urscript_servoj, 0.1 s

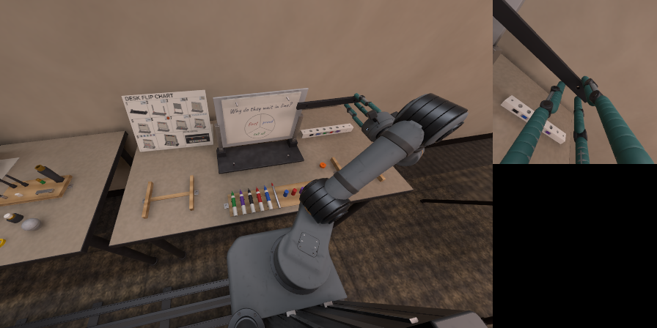R joints 39 33 36 114 74 98 -91, 583 -422 313, 100 2 0, 0 0 100, 41. Torso joints 688. Base. Camera 14 154 734, 60 -10 -79, -17 -98 0
servoj([0.6800, 0.5833, 0.6250, 1.9885, 1.2987, 1.7094, -1.5834])
rq_move(173)
set_torso([0.688])
set_base([0.000, 0.000, 0.0000])

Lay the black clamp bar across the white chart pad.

servoj([0.6777, 0.5872, 0.6192, 1.9977, 1.3012, 1.7105, -1.5859])
rq_move(191)
set_base([-0.001, 0.052, 0.0019])
